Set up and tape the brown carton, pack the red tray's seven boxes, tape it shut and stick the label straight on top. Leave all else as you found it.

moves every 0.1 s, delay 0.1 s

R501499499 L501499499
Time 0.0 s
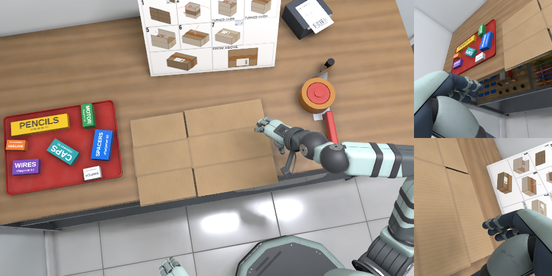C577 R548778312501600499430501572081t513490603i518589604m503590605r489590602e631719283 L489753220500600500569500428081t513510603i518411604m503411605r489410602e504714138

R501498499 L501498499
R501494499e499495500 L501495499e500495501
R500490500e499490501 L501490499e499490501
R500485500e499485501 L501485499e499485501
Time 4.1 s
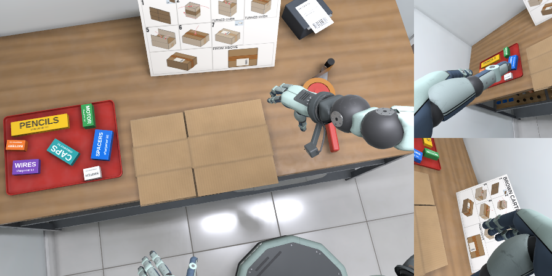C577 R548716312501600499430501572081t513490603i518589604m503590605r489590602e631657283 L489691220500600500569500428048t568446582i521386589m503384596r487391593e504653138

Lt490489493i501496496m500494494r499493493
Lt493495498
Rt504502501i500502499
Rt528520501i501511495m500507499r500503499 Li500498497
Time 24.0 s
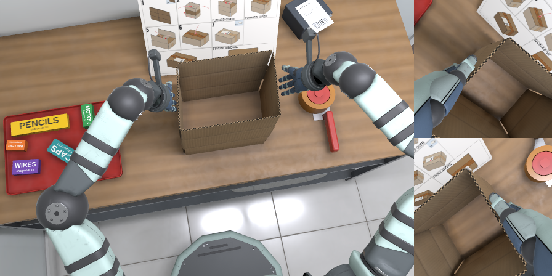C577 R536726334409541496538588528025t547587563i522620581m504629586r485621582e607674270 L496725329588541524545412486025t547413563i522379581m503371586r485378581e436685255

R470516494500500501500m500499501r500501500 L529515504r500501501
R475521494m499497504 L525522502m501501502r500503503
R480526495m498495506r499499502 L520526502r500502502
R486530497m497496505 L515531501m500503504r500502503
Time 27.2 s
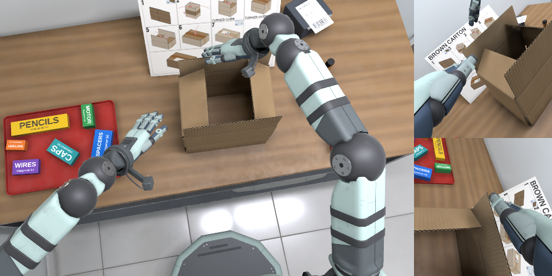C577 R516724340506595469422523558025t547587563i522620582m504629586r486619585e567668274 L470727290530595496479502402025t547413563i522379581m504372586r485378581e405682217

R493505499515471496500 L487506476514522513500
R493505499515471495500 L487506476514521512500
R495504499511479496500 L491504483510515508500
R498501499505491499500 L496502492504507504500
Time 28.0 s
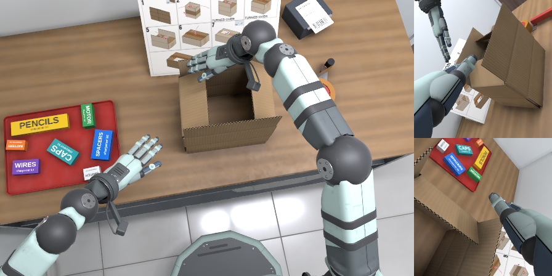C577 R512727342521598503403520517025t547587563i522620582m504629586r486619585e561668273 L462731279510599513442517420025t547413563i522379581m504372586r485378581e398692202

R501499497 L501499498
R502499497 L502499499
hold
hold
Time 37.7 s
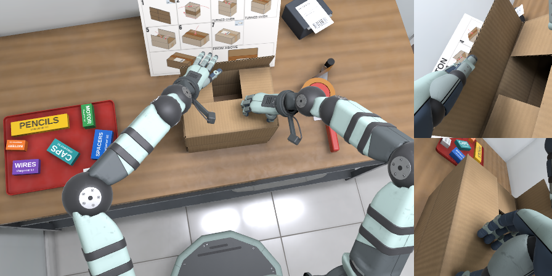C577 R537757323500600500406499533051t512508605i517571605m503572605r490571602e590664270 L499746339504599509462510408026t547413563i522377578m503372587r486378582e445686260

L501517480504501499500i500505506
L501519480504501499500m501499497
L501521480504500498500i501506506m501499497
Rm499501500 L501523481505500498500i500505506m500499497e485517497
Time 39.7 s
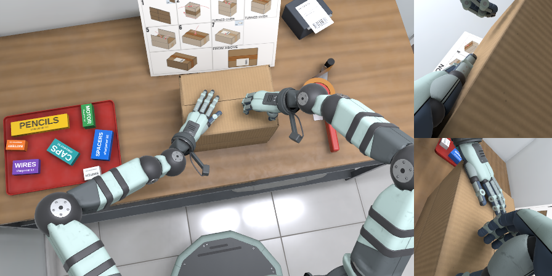C577 R537752324500600500406500533056t512505605i517574605m503574606r490574602e590662268 L501771323519590539462543418026t547412562i524378580m504369583r486377580e425706253

R556515504517489492500t501500500i500499500m500499500r500499500 Lt499501502m498506506r498504504
R562521504518488491500t500500499i500499500m500499500r500499500 L495511498497499502500r498504504
R562521505518488491500t500503500i500497500m500498500r500498500 L495512498t500501502i497508508m498505506
R562521504518488490500t500515498i500491499m500494499 Li497508508m498506506r499503504
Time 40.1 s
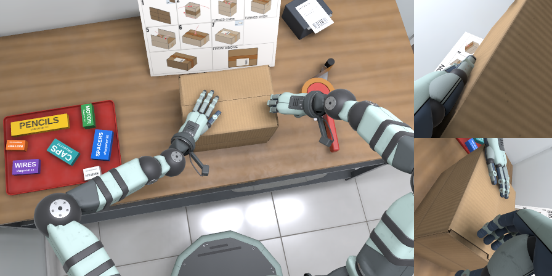C577 R558754326508597522402504520050t513508605i517571605m503571606r490571602e598659263 L500770323519590539462543418025t546413562i523379581m504371585r485378581e425706253

R562521504519488490500t500501500i500499500m500498500 Lt498501502m498505506
R561522505519488491500e530517497
R553528504520487490500e529524501 Lt500501502
R537539502522486488500 Lt501501502r499504504
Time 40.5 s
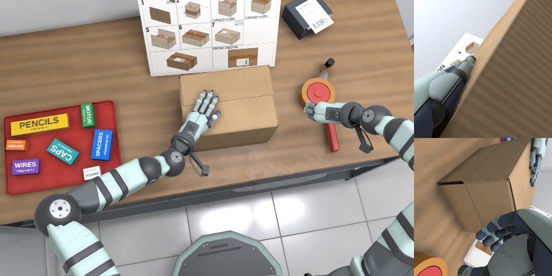C577 R586763329514586550401513505041t513513604i517567605m503568605r490569602e609664261 L501770323519590540462544419025t545413562i523380581m504371585r485378582e425706253

R525546501524485488500
R522549501525484488500 Lt499501502m499505505
R518537500520487490500 Lt500501502r500502503
R508517499510494494500 Lr500503503
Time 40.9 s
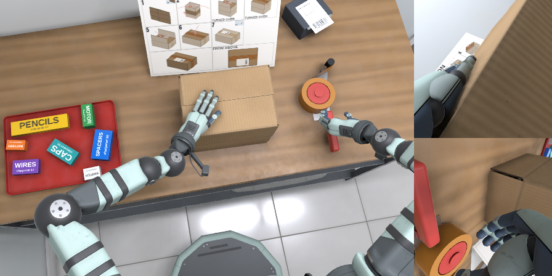C577 R600781330512561578405530490045t513511604i517568605m503568606r490569602e619681266 L501770323519590540462544419024t546412563i522380582m503371586r485379582e425706253

R500502500 Lt501501502r500502502
Lr500502502
R498499500 Lt501501501m499505506r500503503
Lt499501502
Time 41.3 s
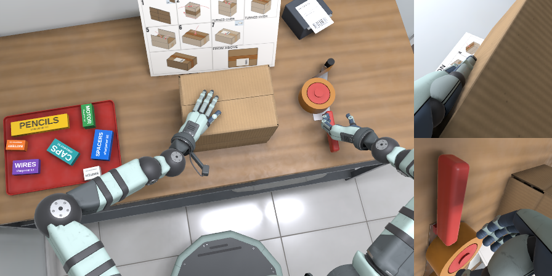C577 R602785330510554584408536488045t513511604i517568605m503568606r490569602e620686267 L501770323519590540462544419025t546412563i522380581m504371585r485378582e425706253

Lt501501501m499506506
R497500501 Lm499504505
R497500502 Li498507508
Lt502502501m499505505
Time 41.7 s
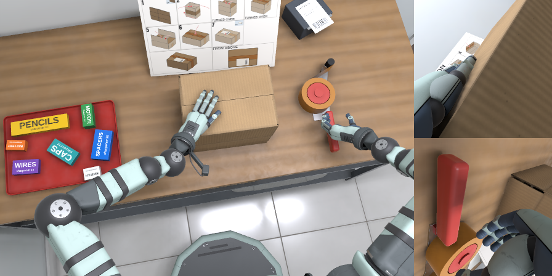C577 R602785330510554584407536488045t513511604i517568605m503568606r490569602e620686267 L500770323519590540462544419025t546412563i522380581m504371585r485378582e425706253

hold
Li497509509
Lt501501501i497510510m498506505
R498508499t500502500i500499500m500499500r500499500 Lt502501501i497510509
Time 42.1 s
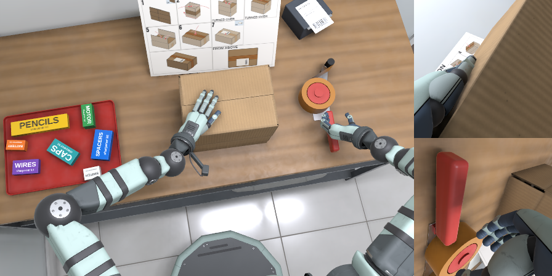C577 R602785331510554584408536488045t513511604i517568605m503568606r490569602e620686267 L500770323519590540462544419025t546413562i523379582m504371585r485378582e425706253

R497522499t500506500i500497500m500498500 Li497509508m498506506
R498531500t500501500i500499500m500499500 Lm499505505
R499533501 Li497507506
R499527500 L495512497
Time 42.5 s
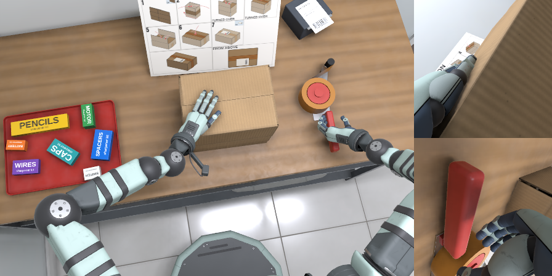C577 R601791331510554584407536488041t513514604i517566605m503567606r490568602e620694270 L500770323519590540462544419024t546413562i523380582m503371585r485378582e425706253

R499518499e502520502 Li497506506
R499511499 Li497507507
R499509499
R498506500 Lm499505506
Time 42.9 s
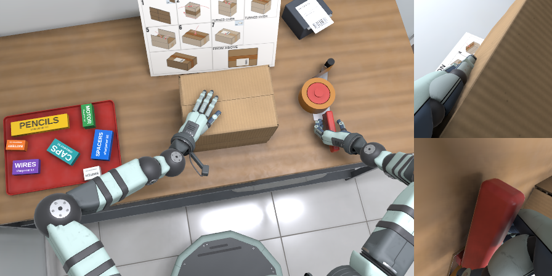C577 R601802331510554584407536488042t513512604i517567605m503567606r490568602e620702271 L500770323519590540462544419024t546413562i522380581m504371585r485378582e425706252

hold
hold
R500501502i502503500 Li497508508m499506507
R500499503t500501500i502500500m500498499r500498500
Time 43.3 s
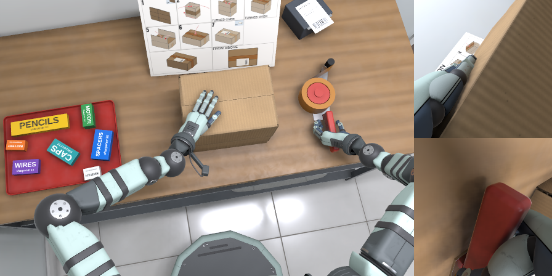C577 R601803331510553584407536488041t513512604i516564605m503567606r490568602e620704271 L500770323519590540462544418025t546413562i522380581m504371585r485378582e425706253

Rt500505500i501496500m500495499r500495500
Rm500495500 Lt502502502i497507508m499505506
Rt500505500i500496500m500496500r500495500 Lm499506506
Rt500504500i500496500m500496500r500495500 Li497507507m499507507
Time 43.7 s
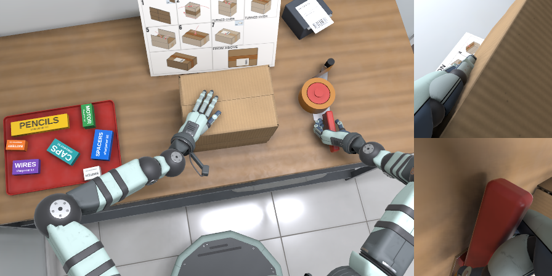C577 R601803332510554584407536488034t513515604i518561605m503563605r490564602e620703271 L500770323519590540462544419025t546413562i522380582m504371586r485378582e425706253

Rt500504500i500496500m500495500r499495500 Li497508508m499508508
R499499500t500504500i500496500r499495500 Lt501501501i497508508m499506506
Rt500504500i500496500m500496500r500495500 Li498506506m499505505
Rt500504500i500501500m500495500r500495500
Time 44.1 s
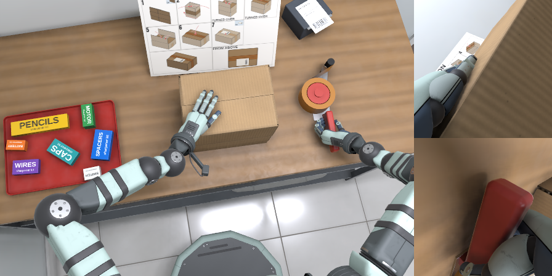C577 R601803332510554584407536488025t513520604i518558605m503558605r489558602e620703272 L500770323519590540462544419025t546413563i522380582m504371586r485379582e425706252

Rt500504500r500495500 Lr499502503
Rt500499500i500499500m500501500r500496500
Rt501510498i500492499m500498499 Lm499506506
Rt502521492i499486496m500494497 Lr499502502
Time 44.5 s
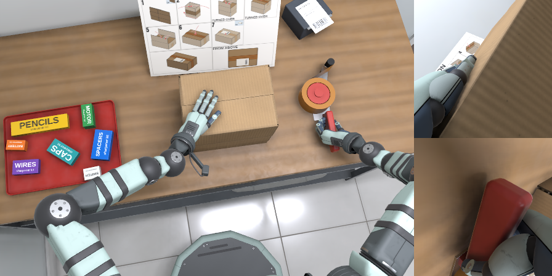C577 R601803332510554584407536488021t513523605i518558605m503555606r489553602e620703272 L500770323519590540462544419025t546413562i522380582m504371585r485378582e425706252

Rt502524490i499485495m500492496 Li498506506r500503503
Rt501517494i499489497m501493498 Lr499502502
Rt501519492i499488496m501492497r500496499 Li498506506
Rt502522491i499486495m501491497
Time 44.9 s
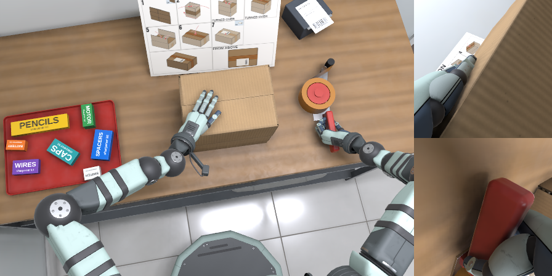C577 R601803332510554584408536488016t513527603i518555605m503555604r489551602e620703272 L500770323519590540462544419024t546413562i522380582m504371586r485379583e425706252

Rt502525489i499485494m500490496
Rr501498499 Li498506505r499501501
hold
Ri500486495 Lt500502501r500501500
Rr500496499 Li498507506r500501500
Lt501502501r499501500
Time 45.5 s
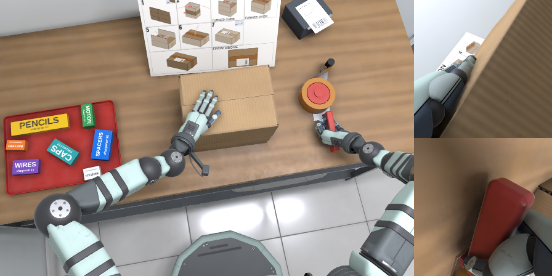C577 R601803332510554584408536488015t513527604i518554605m502555605r490550602e620703272 L500770323519590540462544419024t546413562i522380582m504371586r485379583e425706252

Lt500501502i498506506m499505505r499501499
Lt498500502r499500498
R499498499r501498499 Li498505506r499500497
Lt500501501i498506506r499499496
Lt499500501i498506507r499499496
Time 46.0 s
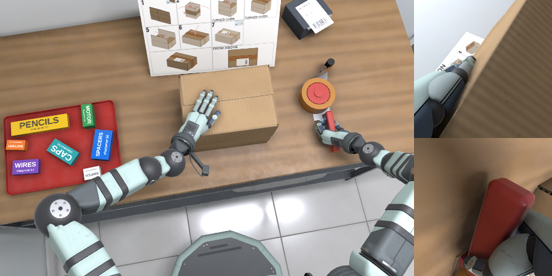C577 R601803332510554584408536488015t513527603i519553604m502555605r490550602e620703272 L500770323519590540462544418025t545413562i522380581m504371585r485378581e425706252

Rr500496498 Lr500501498
Lt496499502r500500501
Lt499501502i499506507m499506507r501501503
R499492499501499500500 Lt498500502
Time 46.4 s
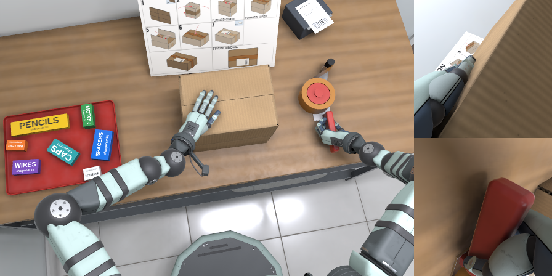C577 R601803332510554584408536488015t513527603i519553604m502555605r489550601e620703272 L500770323519590539462544418025t545412562i522379581m503371585r485378579e425706252

R498480498500499498500 Lt497500502i499506506r501502503
R498471498500499497500 Lr500503504
R498468498501499497500
R497464498495502498500t500524489r501497499 Lt497500501i499507507r500501502
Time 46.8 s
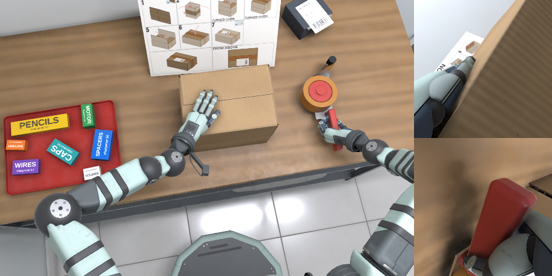C577 R601795331511554583409539487015t514527603i519553604m502555605r489550601e619696271 L500770323519590540463544418025t544412562i522379581m503370585r485378581e425706252

R497458500485509501500 Li500507507
R497452503477514503500 Lt497500501m500507507
R498452503474516504500e482459489 Lt497500502
R498452503474516504500
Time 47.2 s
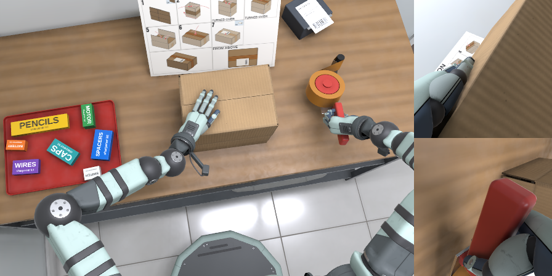C577 R601780331519570569407536489015t514527603i519553604m502555605r490550601e613676267 L500770323519590540463544418024t543412562i522379581m503370585r485378581e425706252

R499452503475517504500
R499452503475517504500 Lm500507508r500502502
R498453504474516504500 Lt498501501
R499461505478518507500 Lt499501501
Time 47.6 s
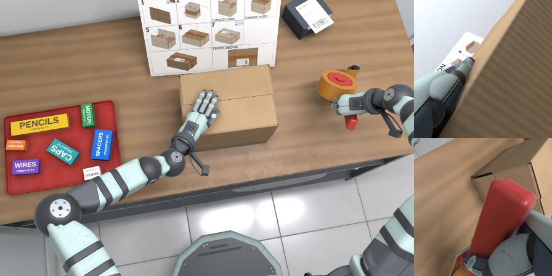C577 R601759331527593526404528501014t514527603i519553604m502555605r490550601e607665264 L500770323519590540463544418024t543412563i522379581m504370585r485378581e425706253

R500474506484521510500t500523490m502489496 Lt498500501m500506506r500502503
R503484505488523512500 Lt498500501i499507507
R503488505489524513500 Lm499506506
R503488505490524513500 Lm499508507r500501502
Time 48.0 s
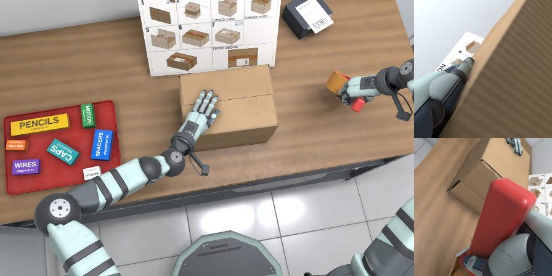C577 R602749332515599495405516525015t514527603i519553604m503555605r490550601e610669264 L500770323519590540463544418024t542412562i523379581m504371585r485378582e425706253

R502488505490524513500 Lt498500501
R502488505490524513500 Lm499508508r500502502
R502488504490524512500 Lm499508508r500502503
R503488504490524512500 Lr500501501
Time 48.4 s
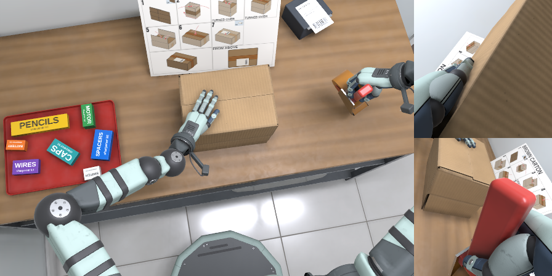C577 R602745334491597478417505556015t514527603i519553604m503555605r490550601e618676263 L500770323519590540463544418023t542412562i522380581m504371585r485378582e425706252

R503488504490524513500 Lm499508508r500501501
R503491504491524511500 Lr500501500
R503495505493524508500
R503498505494525506500 Lm499508509r500502501
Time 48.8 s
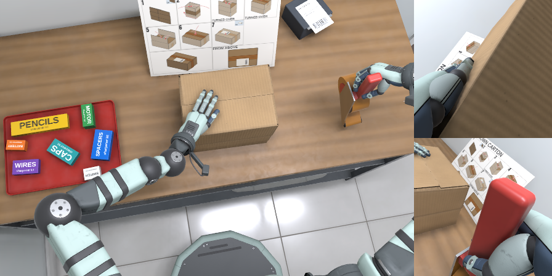C577 R603741336465589472442504582015t514527603i519553604m503555605r490550601e624680260 L500770323519590540463544418023t542411562i522380581m504371585r485378581e425706252

R503499505495525506500 Lr500503502
R503499505495525506500t498523489m501489495 Li500506507r500501501
R503499506495525506500 Lm499507507
R503498506495524506500 Lr500499500
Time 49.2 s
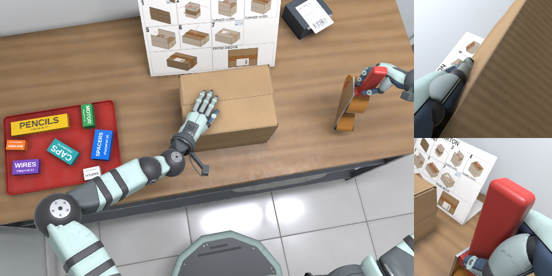C577 R605741339448583480476508597015t514527603i519553604m504555605r490550601e630681254 L500770323519590540463544418024t541411562i522379581m504371586r485378581e424706252

R503498505494524506500e510507489 Lr500501501
R503499504494525506500e509507491 Li499508508m499508508r500502502
R503499504494525506500 Lr500503503
R504500506494524507500 Lr500501502
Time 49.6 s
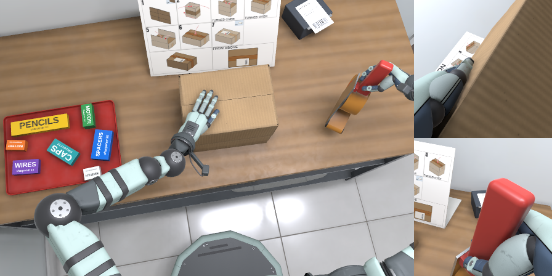C577 R606741341436576495512516598015t513526603i519552604m504555605r490550601e634684249 L500770323519590540463544418024t541411562i522379582m504371585r485378581e424706252

R505503507493522509500 Li500507507m500508508
R506505507493520510500t500524490 Li500506506r500502503
R507505507492520511500
R507505507492520511500
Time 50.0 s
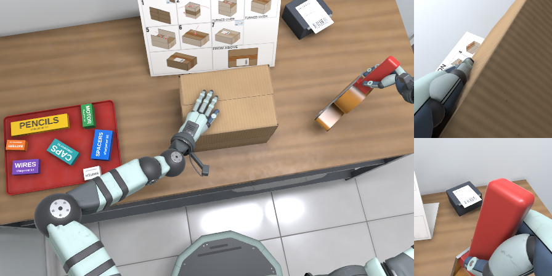C577 R609743345427567510539529587015t513526603i519552604m504555605r490550601e636686248 L500770323519590540463544418023t541411562i523380582m504371586r485378582e425706252

R506505507493520511500
R506505507493521511500
R506505507492521511500 Lm499508508
R503504505492517514500
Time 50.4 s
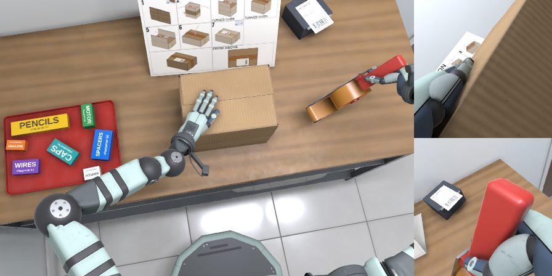C577 R612745349422558525555544571015t512526603i519552604m504555605r490550601e636688249 L500770323519590540463544418023t541411562i523380582m504371586r485378582e424706252

R499502502494512519500t502524490i498488496
R496500501496510522500 Li499506506
R495500499496509523500
R494499499495508523500
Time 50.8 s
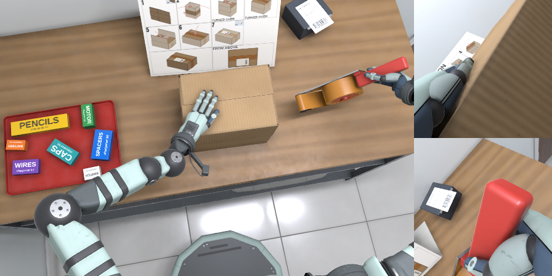C577 R612747351415536538552567552015t512527603i519553604m504556605r490551601e637692250 L500770323519590540463544418023t541411562i522380581m504371586r485378582e424706252

R494499500495508524500
R495507500496506522500
R498522500498503518500
R500532500498501515500
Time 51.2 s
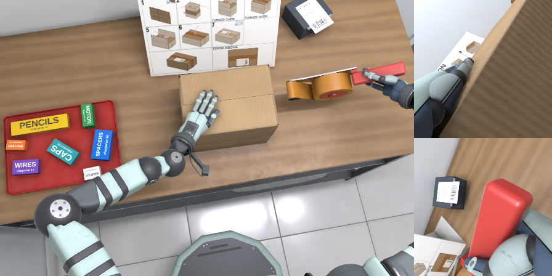C577 R610748351412511546532584543015t512527603i519553605m504556605r490551601e639699248 L500770323519590540463544418023t541411562i522380581m504371586r485378582e424706252

R501534500498500514500
R500526499499500511500t504523490m500488495 Li500506505r500503502
R499512498500500506500
hold
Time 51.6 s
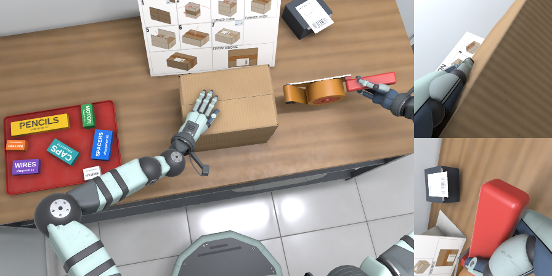C577 R610761351411498546519589541015t511527603i519553605m504556604r490552602e637707253 L500770323519590540463544418023t541411562i522380581m504371586r485378582e424706252

Li500505505m499508507r500504504
Li500504505r500503503
R495500500498500501500 Lt499500500
R490503502496500501500 Lm499509508
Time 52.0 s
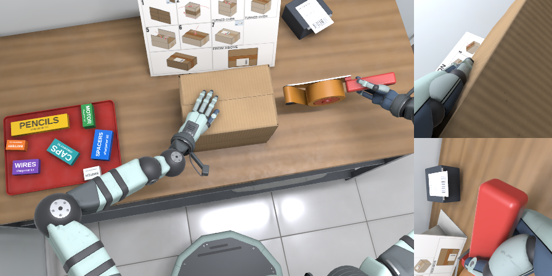C577 R610761351411496546517590541015t512526603i518552604m503556604r490552601e637708253 L500770323519590540462544418023t541411562i523380581m504371585r485379581e424706252

R486504503496500500500t505524490 Li499506506r500502503
R485504503495500500500 Lt499500501
R487503501
R489501500498499501500 Li499506506r500503503
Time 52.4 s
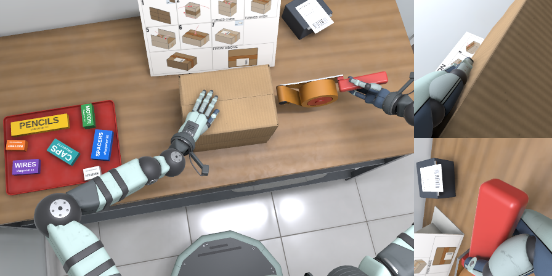C577 R605764352411500546518592535015t512526603i518552604m503556604r490551601e635707255 L500770323519590540462544418023t542411562i522380581m504372585r485378582e424706252

R490499499 Li499506507r500502503
R490498498
R491498498 Lt498501502m499508509
Li500506506r500502502
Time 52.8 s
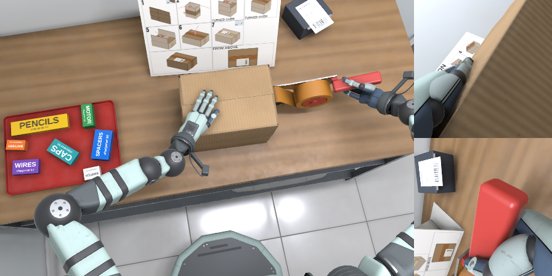C577 R602764352411500545518592535015t512526603i518552604m503556604r490551601e635707256 L500770323519590540463544418023t541411562i522379581m503372585r485378582e424706252

Li500506506m500509509r500501502
Li500505505m500508508
Rt506524490
R496495499 Lt499500501r501503503
R495488499
